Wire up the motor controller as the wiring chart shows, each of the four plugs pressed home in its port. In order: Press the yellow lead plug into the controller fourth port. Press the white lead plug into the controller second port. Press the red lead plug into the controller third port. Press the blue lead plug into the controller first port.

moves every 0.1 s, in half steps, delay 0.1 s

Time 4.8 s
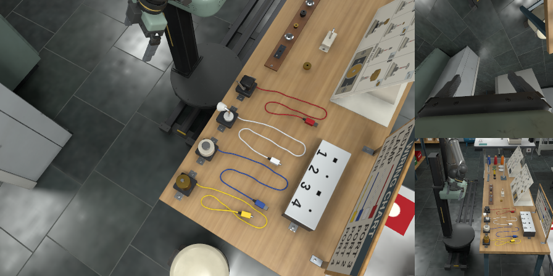C570 R442668383452587488544513411110e480572467

hold
B500496500
B500485500
B500471500
B500457500
B500448500
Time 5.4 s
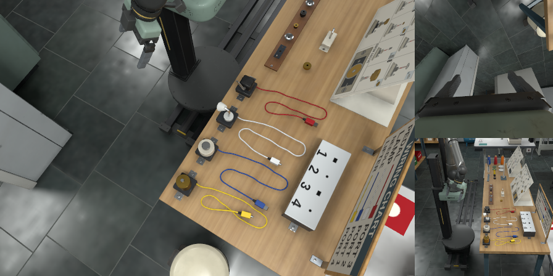C570 R436668373452587488544512411110e474572458

B500443500
B500442500
B500445500
B501456500
hold
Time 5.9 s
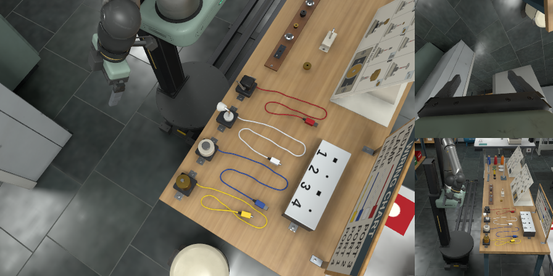C570 R420669347452587488544513411110e459572432

hold
hold
hold
hold
hold
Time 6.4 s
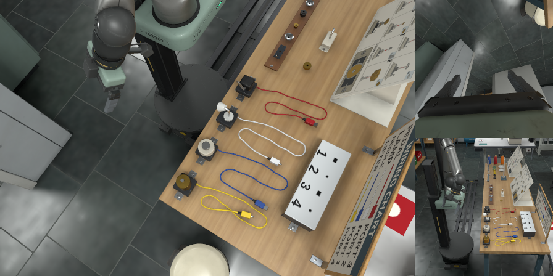C570 R420668347452587488544513411110e459572432

hold
R522490491493510496460
R546478482487522489460
R573468472477542482460
R592462463466560474460
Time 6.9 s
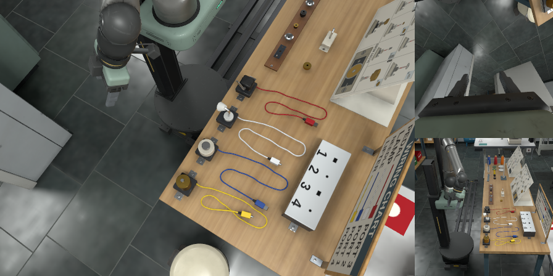C570 R430664343457589487528500404062e460572432

R604460459463570466468
R605462457463574465500
R604466459466578461500
R607468458471580461500
R607468458475582460500
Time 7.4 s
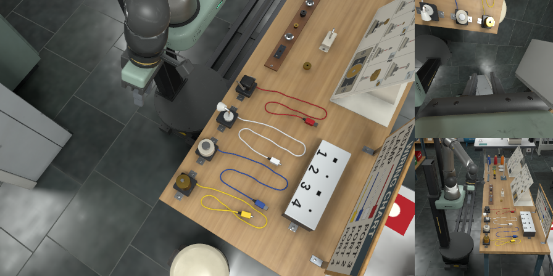C570 R459654332476595480453471417030e462572429

R607472458478582459500
R604476459480582458500
R600478460485582455500
R595482462490582454500
R590484465494582456500
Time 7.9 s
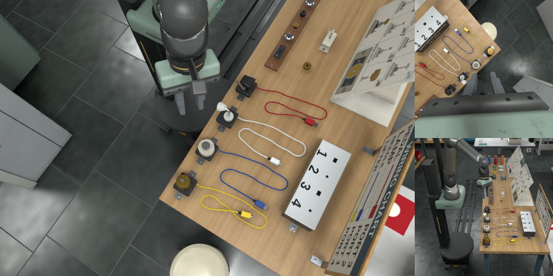C570 R487647320498597475402493482030e466574421

R585486467498580455500
R580490468501580452500
R573492472506580451500
R568492474509580453500
R561492476512580451500e504506482
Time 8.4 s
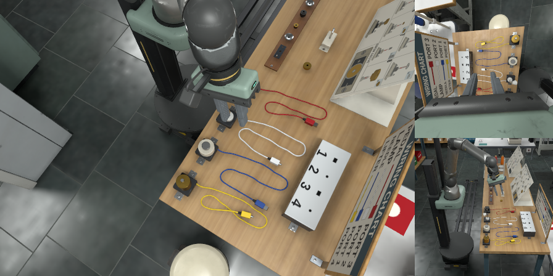C570 R509644312520594471424533556030e470577414

R558494479516578451500
R551496481521576450500
R548496482525574449500
R539496485527572450500
R534496488532572449500
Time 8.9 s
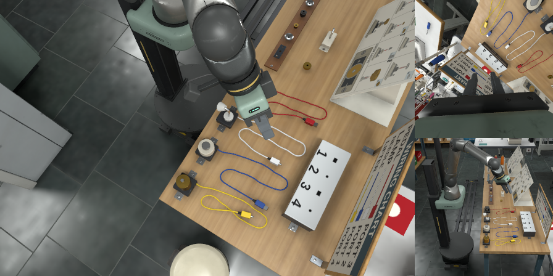C570 R523643306541586468500535594030e472578410

R528496491534566450500
R522498492534558454500
R515498494526542466500
R509498497515526480500
R504498499508512490500
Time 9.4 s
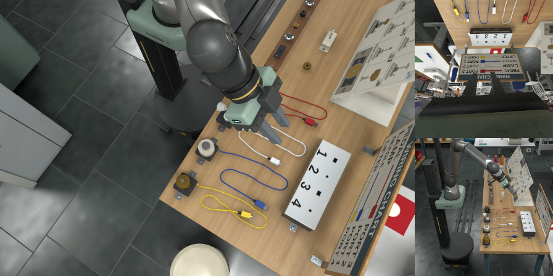C570 R528642304555577467551501586030e472579409

hold
R500502500500500500500
hold
hold
R500504500
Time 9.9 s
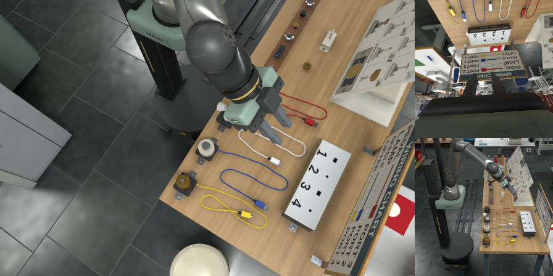C570 R528642305555576466552500585030e472579409

R500514500e498514499
R500524500e498528499
R500532500e498536499
R500538500e500538500
R500548500e501540498
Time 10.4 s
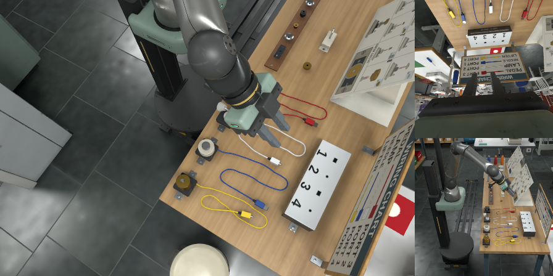C570 R528649304555576466552500585030e471586409

R500550500e501542498
R500546500e501542498
R500542500e500540500
R500538500e500540500
R500538500e500540500
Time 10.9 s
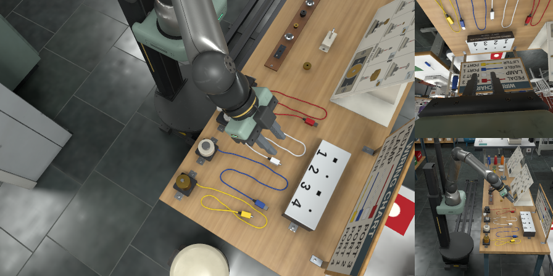C570 R528662304555576467552500585030e471597409

R500540500e500540500
R500540500e500540500
R500540500e500540500
R500538500e500540500
R500540500e500540500
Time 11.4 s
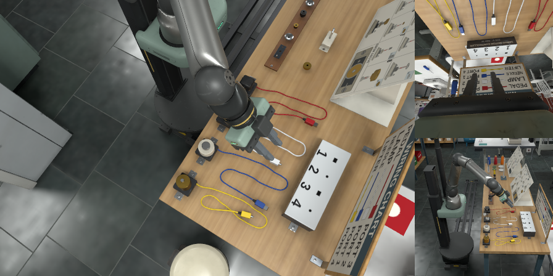C570 R528673305555576467552500585030e471608409

R500538500e500540500
R500540500e500540500
R500538500e500540500
R500538500e500540500
R500540500e500540500
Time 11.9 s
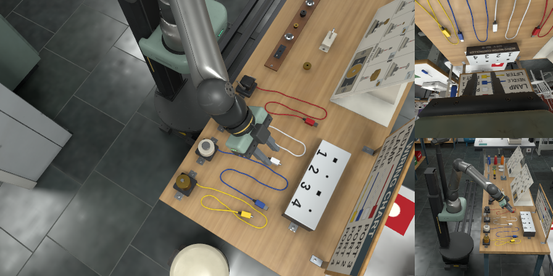C570 R528684304555576467552500585030e471620409

R500540500e500540500
R500540500e500540500
R500540500e500540500
R500540500e500540500
R500540500e500540500
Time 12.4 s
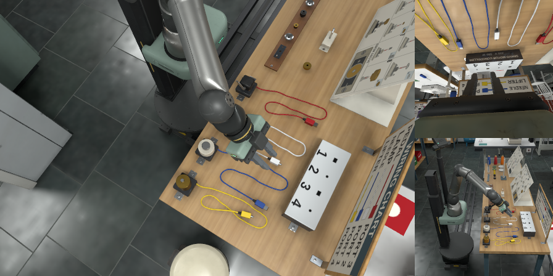C570 R528696304555576467552500585030e471631409

R500534500e499540502
R500524500e499538502
R500514500e499524502
hold
R500502500
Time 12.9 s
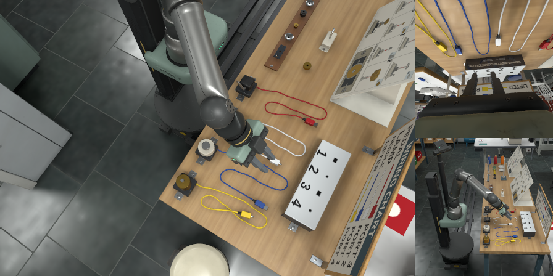C570 R528701304555576466552500585030e471638409

hold
hold
hold
R487506475
R473512447501498503500
R460522417501496504500
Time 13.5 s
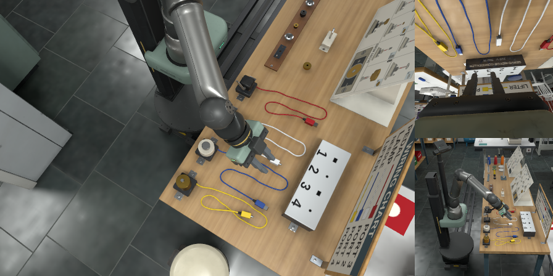C570 R526702301555577467552500585030e472640404

R451532399501496504500
R451548401503494503500
R458558418503494503500
R470560444503494505500
R484558467501496504500
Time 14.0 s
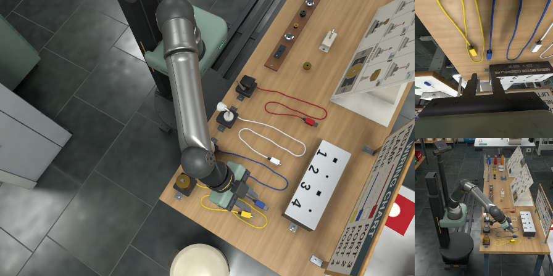C570 R514714277553580472547499588030e471656381

R492542485499498502500
R497526495499498502500
R500512500
R500504500
R500500500
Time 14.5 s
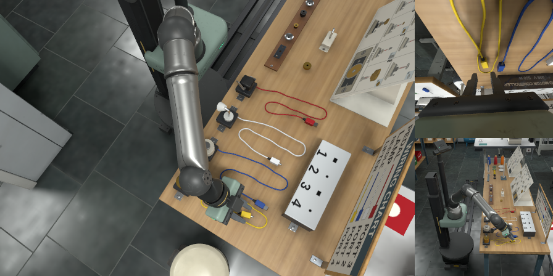C570 R513722274552581473545500589030e471659378

hold
R502502501502498501500
R503514503502486501500
R503528505500476500500
R501536504500478500500
R501532503500484500500
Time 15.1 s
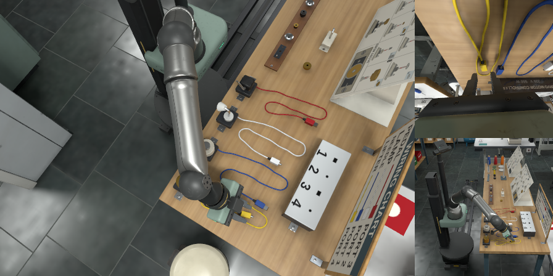C570 R513726275555581480535500594030e470663374

R502524501
R500514500500498500500
hold
R500504500
R500500500500500500470
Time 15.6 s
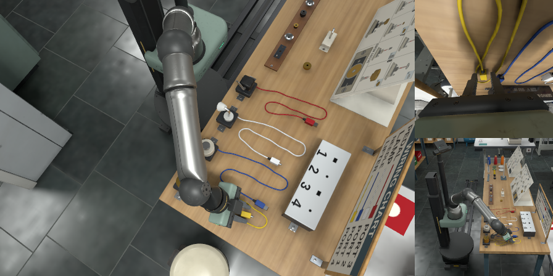C570 R513731275555581483529500596030e470665373

R500500500
hold
hold
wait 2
R500486500
R502468501498498499500
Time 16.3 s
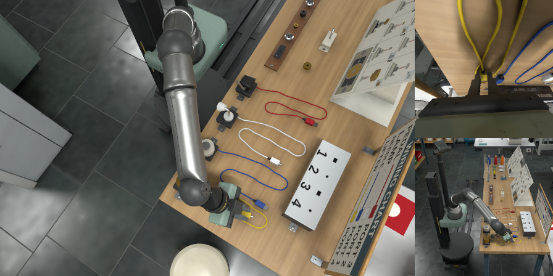C570 R513730275556581483529500596015e470664373

R506450502494492500500
R509438503484480503500
R517434506469464504500
R526436511456448506500
R537448515448440510500
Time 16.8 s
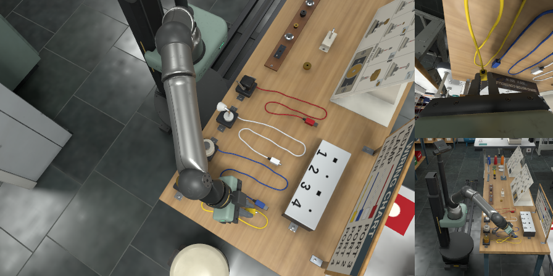C570 R517714276558579480503523597015e469660377

R551458519444438511500
R558474522441438512500
R560486522441438514500
R559492518441438514500
R559494513440440516500e494494506
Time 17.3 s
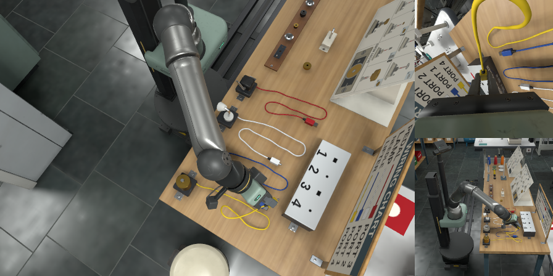C570 R533707281562573473448565556015e469654383

R555494506439442518500
R553496499439442520500
R547498491437442519500
R542498487437444519500
R539500485436446521500
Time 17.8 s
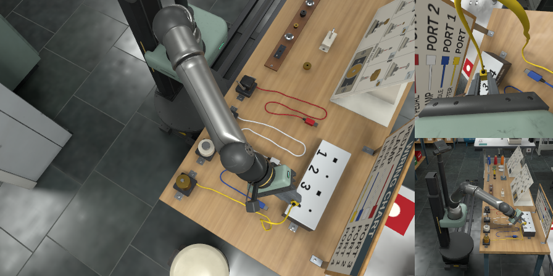C570 R547706280566567466425562478015e469656381

R537502485435446525500
R528502486435448525500
R523506487435452525500
R520508490444458521500
R517512493456468517500
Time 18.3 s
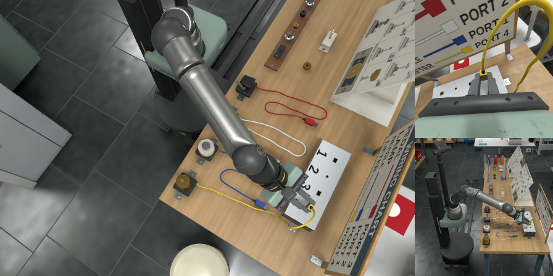C570 R555707277569561460441514421015e467660377

R508510496473482510500
R504510499488492504500
R503510499
R500506500
hold
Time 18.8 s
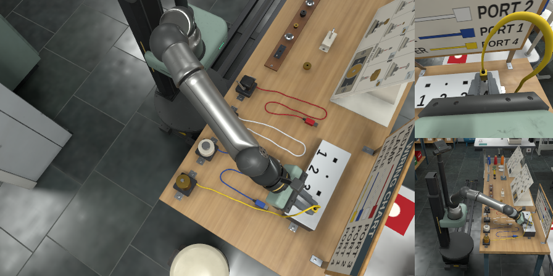C570 R556710276569559458448500415015e466662375

hold
hold
R500506500
R497514501498500499500
R497516501
R500512500
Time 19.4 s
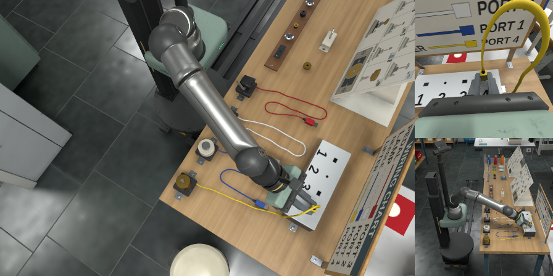C570 R556712276569558458448500415015e465662375

R502512501
R500512500
R499518502502498501500
R499522502
R499526502
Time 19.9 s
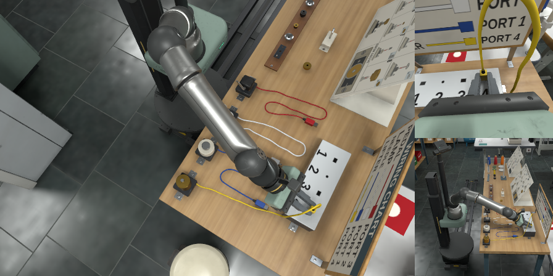C570 R556714276570557457448500415015e464663374

R499528502
R499528502
hold
hold
R499508502
R499500502
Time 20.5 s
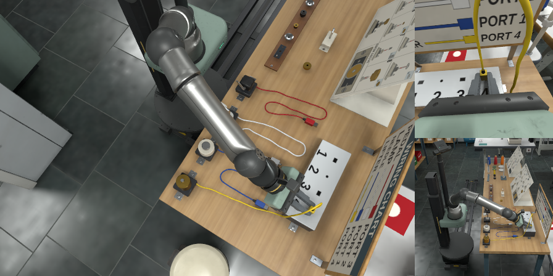C570 R556715276570557457448500415015e463663373

R499498502
hold
hold
R499498502500500500515
hold
hold
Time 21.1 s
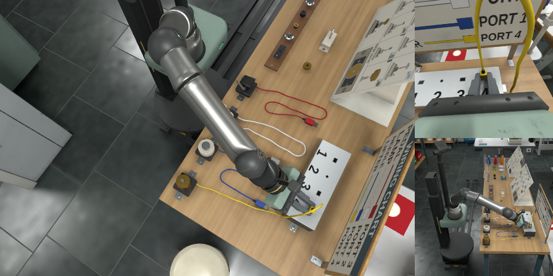C570 R556715276570558458448500414030e464663374

hold
R497500503
R487490508
R476478515
R462468525
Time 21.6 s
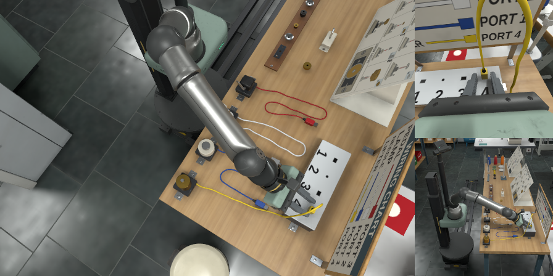C570 R554713278570558458448500415030e462660376

R453462535503502499500
R451458540512508496500
R453462546524516491500
R457466553541530484500
R463472559558544479500
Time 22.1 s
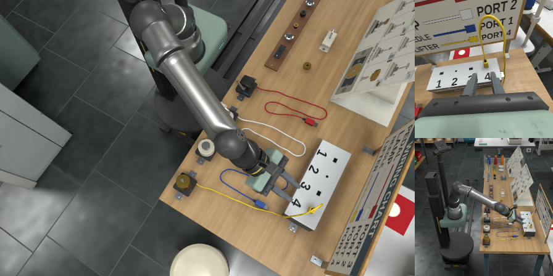C570 R541703288569559458440514421030e455648390

R480484567565552475500
R490498568570556473500
R498512563570558473500
R503526554569560477500
R504538544566562478500
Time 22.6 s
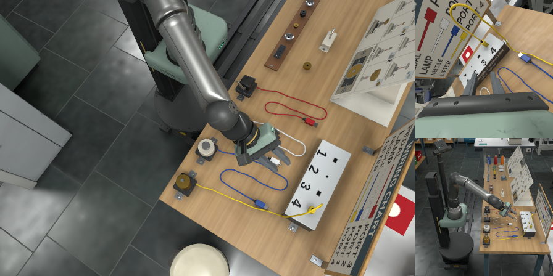C570 R537702306565567464425564485030e461639406

R502542532566564478500
R501544522566566480500
R501544515563566481500
R499540510563568481500
R498536506563570483500
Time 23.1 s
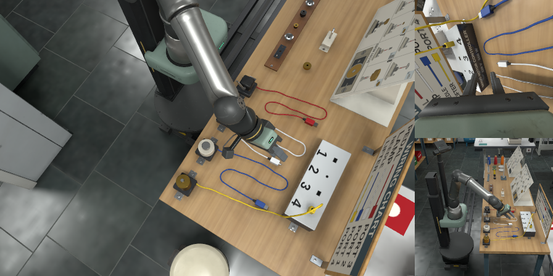C570 R538714313559575470456560567030e467639407

R499530504560572484500
R499526504558572485500e516506491
R499520502555570487500
R499516502548564489500
R499512502534548492500
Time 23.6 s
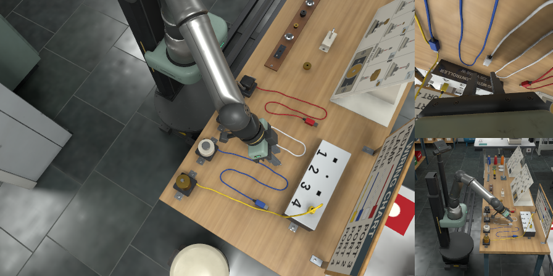C570 R538721314552582477521514597030e472640405

R497506501521528494500
R498502499509512497500
R500500500502504501500
hold
R500500500
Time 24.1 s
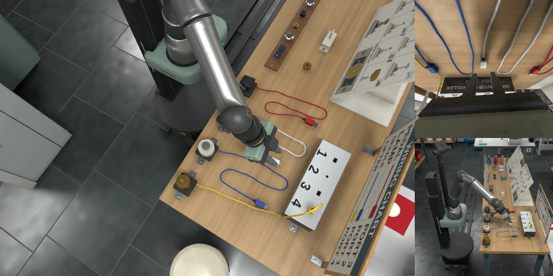C570 R537722315551583478540500592030e474641405

R500504500500502500500
R500516500500512500500
R500528500500522500500
R500534500500520500500
R500532500500514500500
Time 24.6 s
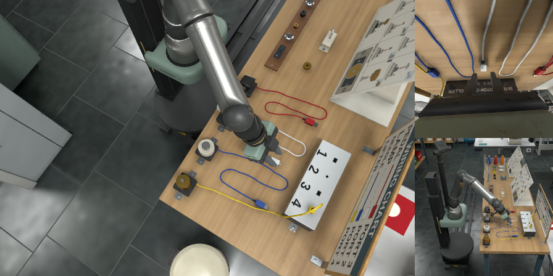C570 R537726315548583473549500587030e475641406

R500524500
R500514500
hold
hold
R500498500500500500470
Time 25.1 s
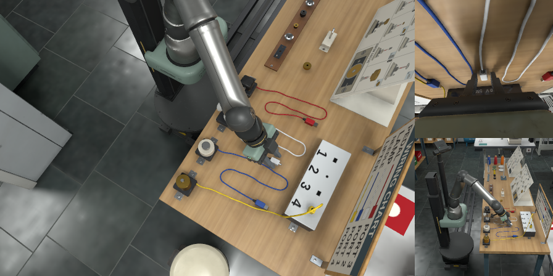C570 R537731314547583471553500585030e476641405

hold
R500500500
hold
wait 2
R500488500
R500474500
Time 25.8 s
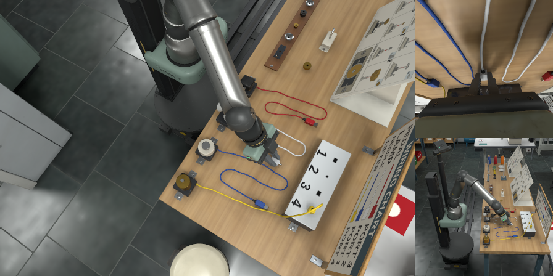C570 R537731314547584471553500585015e476641405

R502460501493492502500
R504450499486480504500
R508444496476462509500
R512446496464446513500
R517448493457438515500
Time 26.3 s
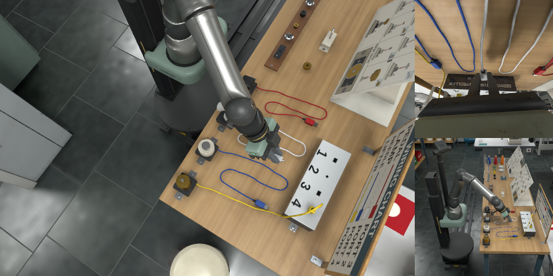C570 R539718314549582469533515593015e473639409

R523450493454436516500
R534460488453436516500
R543472485450436517500
R548484482449438519500
R548492482448438518500e496512469
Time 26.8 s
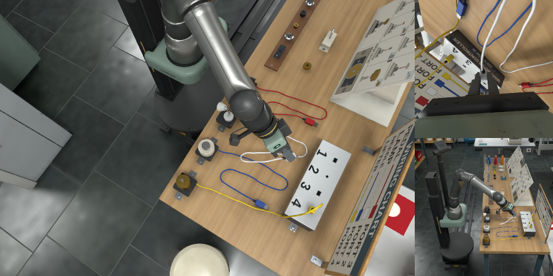C570 R548707311556576466471557577015e472640407

R544496481447438520500e492514466
R540494480445440520500
R542496482445442520500
R537496483444444521500
R533498484442444523500
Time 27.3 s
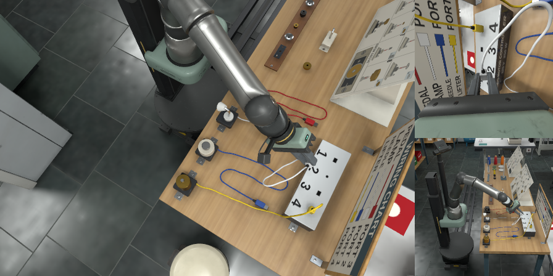C570 R559706306562569462430570512015e471644398

R528500484442446523500
R527502484442448523500
R525504487440448522500
R521504488439448524500
R518506491439452524500
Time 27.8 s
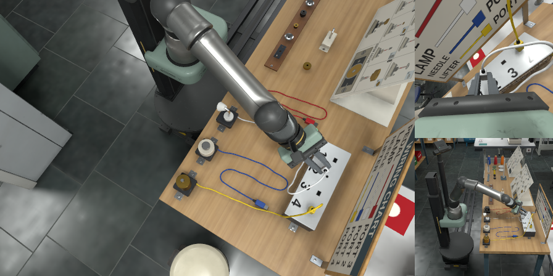C570 R567706301568561459429539441015e467649389

R513510494447460520500
R508510494459468516500
R505510497475480511500
R503508499490492505500
R502506501
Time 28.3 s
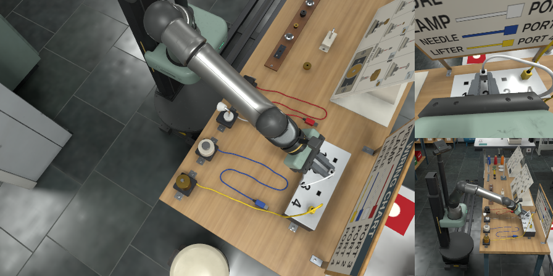C570 R570709300571556457448501415015e464653384

hold
R500502500500500500500
hold
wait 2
R502508501
R504516501498500499500
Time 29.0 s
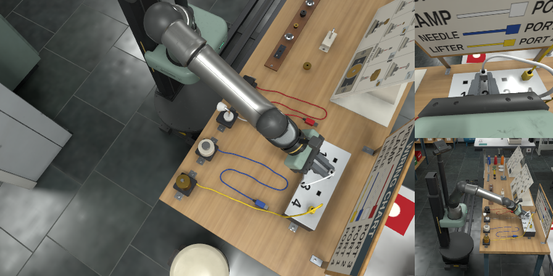C570 R570710300571556457448500414015e464653384

R502516501
R500512500
R500512500
R500514500
R502516501
